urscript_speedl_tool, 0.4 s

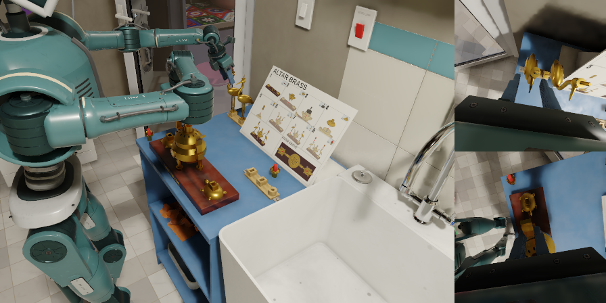R -157 577 1014, -15 96 25, 84 -1 54, 17. L 17 597 1331, 33 92 22, 55 0 -84, 40. Base. Camera 786, 1 59 81, 100 -2 0

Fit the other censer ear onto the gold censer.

speedl(in_tool([-0.010, -0.002, 0.031, -0.01, 0.00, 0.02]), a=5) # right
rq_move(255) # right
speedl(in_tool([-0.020, -0.001, 0.048, 0.00, 0.00, 0.00]), a=5) # left
rq_move(161) # left
set_base([0.000, 0.000, 0.000])
